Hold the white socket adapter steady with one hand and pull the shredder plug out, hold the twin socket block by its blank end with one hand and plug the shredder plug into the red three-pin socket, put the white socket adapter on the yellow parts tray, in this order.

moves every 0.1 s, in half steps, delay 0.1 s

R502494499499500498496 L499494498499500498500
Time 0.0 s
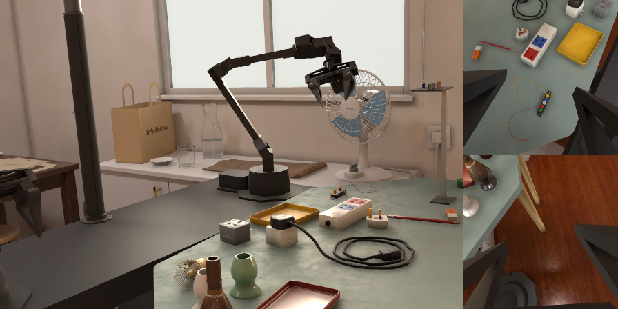C510 R418563442553577465442503418066 L572534624495571430410527534066

R506490501490494500500 L496498488500508497500
R511486504480486503500 L491504474505522496500
R521482512462472509500 L479514448510544497500
R532482519446456515500 L466524423516566498500
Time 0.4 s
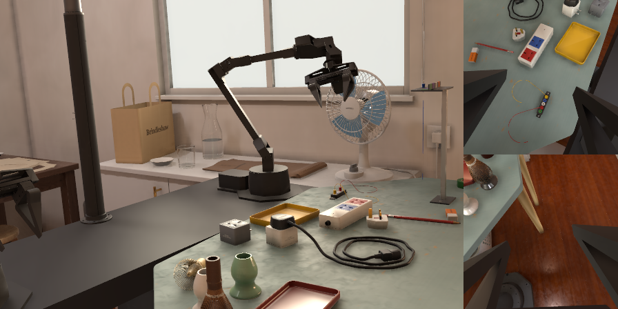C510 R420562443553576461449492414062 L570536619486573433415526546066

R542480523433444518500 L454530399520582497500
R551480524428438517500 L445534391522592496500
R558486527425436517500 L440538385521594492500
R562494529425434517500 L442542383520592490500
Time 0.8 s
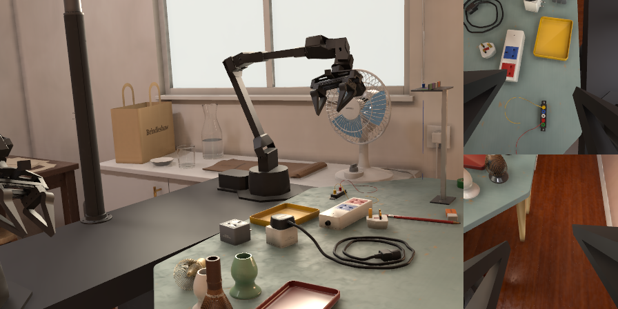C510 R426561446557568454476460412062 L563541606464580452441521578066

R564500532423432518500 L441544382518588487500
R563502533423432518500 L442544381516584485500
R564502535426432518500 L442542381514580482500
R565498536428430517500 L443540378510576480500
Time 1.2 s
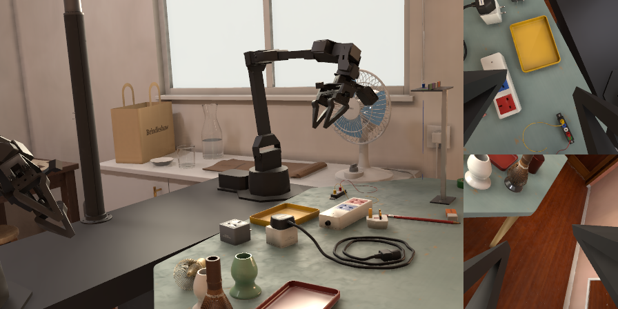C510 R436560450568555451510427433062 L554549588454586479484515598066

R568492537426430516500 L444538377506572478500
R572484538428430514500 L445540374502568476500
R575482539427430513500 L446540373499564476500
R573484540427430513500 L445540374496560475500
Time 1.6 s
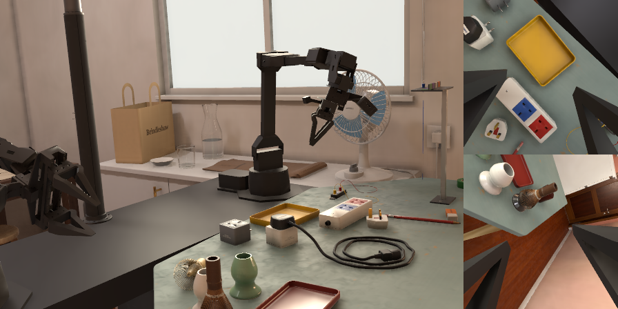C510 R446559455580544460536410474062 L546556569460592498521511597066

R574482542427430510500 L446538375493558475500
R575480539426434508500 L446538375492554473500
R575480539425436504500 L446540375489552473500
R575484539426436501500 L445542374487548472500
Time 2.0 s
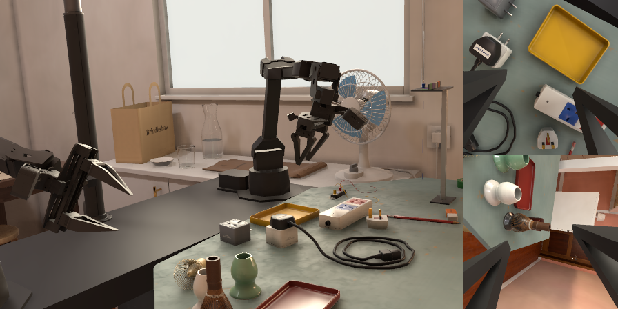C510 R457558461589538476544414526062 L538564551473596505550509586066

R576484538426438496500 L444548377484546472500
R575484536430438493500 L448554381484544472500
R576484538431434492500 L456560405489538476500
R575486539435430494500 L469562439498530481500
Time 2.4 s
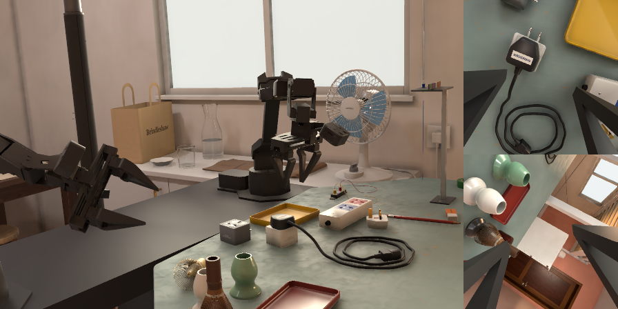C510 R469557468595531497523437574062 L529575532490599504572505569066

R574488542438426497500 L481556469505520486500
R570492540437422500500 L492544489507514490500
R566498541438420501500 L496526495
R560502543441420505500
